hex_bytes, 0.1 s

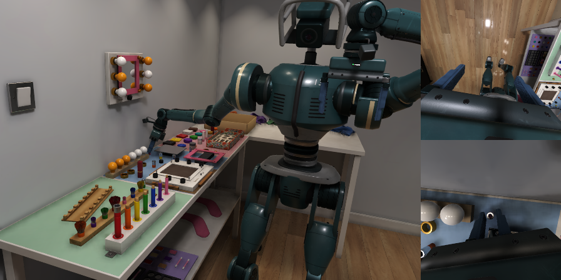R -296 526 1597, -36 93 -1, 0 1 100, 23. L 329 119 716, 0 100 0, -88 0 48, 110. Base. Camera 556, 1 27 96, 100 -5 0

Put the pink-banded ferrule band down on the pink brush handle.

800800800800800800FBB800800800800800800000800800800
